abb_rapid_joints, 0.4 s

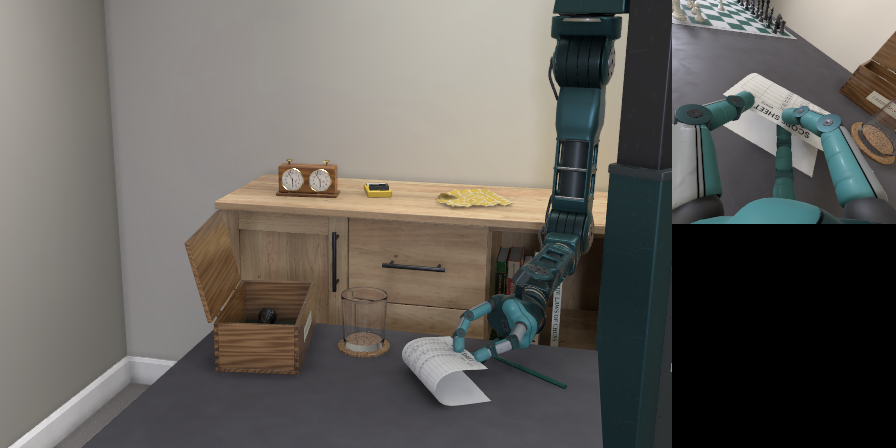R joints -112 -2 91 77 -11 31, -67 496 55, 11 96 -26, 97 -17 -20, 26, tips 0 -46 152, 5 3 151, -9 5 153. Torso joints 591. Camera -918 1480 596, 74 -62 -25, -64 -77 0
MoveAbsJ [-111.7,-2.2,90.6,76.7,-11.1,31.3], vmax, fine, tool0;
g_MoveTo 25.7;
Set_thumb [0.0,-46.4,152.3];
Set_index [5.3,3.0,150.5];
Set_middle [-9.5,5.5,153.3];
Set_torso [591.4];

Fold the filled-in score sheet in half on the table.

MoveAbsJ [-113.0,-1.8,92.8,44.4,-11.1,67.9], vmax, fine, tool0;
g_MoveTo 11.2;
Set_thumb [0.0,-46.8,152.3];
Set_index [1.9,1.3,148.7];
Set_middle [-7.0,4.3,152.1];
